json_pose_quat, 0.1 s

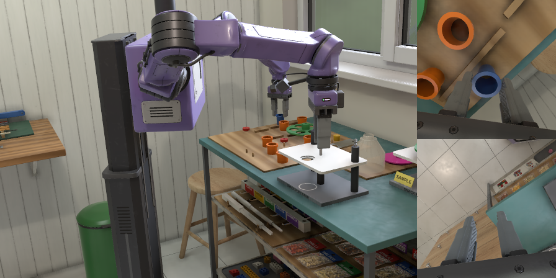R 455 -355 266, 0 0 -100, -6 100 0, 32. L 394 680 60, 0 0 -100, -87 50 0, 41. Base. Camera 324 -1486 634, -11 95 -30, 99 10 -7
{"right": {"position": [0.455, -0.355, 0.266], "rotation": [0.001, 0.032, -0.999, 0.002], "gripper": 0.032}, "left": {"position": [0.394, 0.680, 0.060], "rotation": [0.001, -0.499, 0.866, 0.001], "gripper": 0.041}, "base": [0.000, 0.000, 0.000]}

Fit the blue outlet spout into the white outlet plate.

{"left": {"position": [0.394, 0.679, 0.066], "rotation": [0.002, -0.499, 0.866, 0.001], "gripper": 0.031}}
